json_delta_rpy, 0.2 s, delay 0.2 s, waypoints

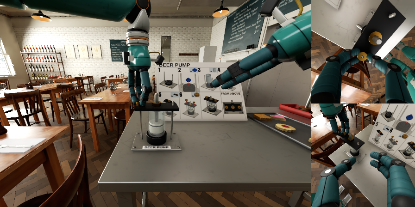R 461 -152 1057, 59 54 -60, 68 -73 0, 33, tips 0 -26 145, 12 24 146, -12 25 147. L 533 45 993, -1 -1 -100, -86 -51 1, 15, tips 0 17 145, 12 -15 146, -12 -16 146. Base. Head 0 17. Camera 202 0 1085, 96 0 -30, 0 -100 0

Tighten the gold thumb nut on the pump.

{"right": {"position": {"x": 0.0, "y": 0.4, "z": -0.1}}, "left": {"position": {"x": 0.0, "y": 2.1, "z": 0.0}, "rotation": {"roll": -0.3, "pitch": -0.4, "yaw": -55.6}, "grip": 0.00, "thumb": {"thumb_x": 0.0, "thumb_y": -6.0, "thumb_z": -2.0}, "index": {"index_x": 0.0, "index_y": 4.0, "index_z": -1.5}, "middle": {"middle_x": 0.0, "middle_y": 4.0, "middle_z": -1.5}}}
